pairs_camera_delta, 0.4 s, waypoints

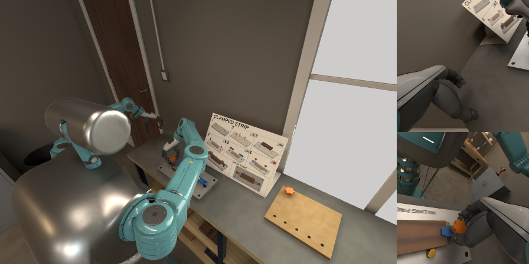R -146 152 1011, 8 82 56, -98 15 -9, 31, tips 16 22 124, 24 67 125, 6 68 126. L -285 -22 1150, 7 82 56, -88 32 -35, 69, tips 15 -5 125, 24 -88 126, 7 -88 126. Base. Camera 760, -7 -82 -56

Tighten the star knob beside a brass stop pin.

R: position x=+0 y=-1 z=+0 rotation rx=+2.8 ry=+28.8 rz=+19.9 grip=-15 thumb thumb_x=+2 thumb_y=+33 thumb_z=-11 index index_x=-3 index_y=-17 index_z=-5 middle middle_x=-1 middle_y=-16 middle_z=-7 | L: position x=+0 y=+0 z=+0 rotation rx=+0.1 ry=-0.4 rz=+0.0 grip=+1 thumb thumb_x=+0 thumb_y=+0 thumb_z=+0 index index_x=+0 index_y=+0 index_z=+0 middle middle_x=+0 middle_y=+0 middle_z=+0 | base forward=+0 left=-1 turn_left=+0.0
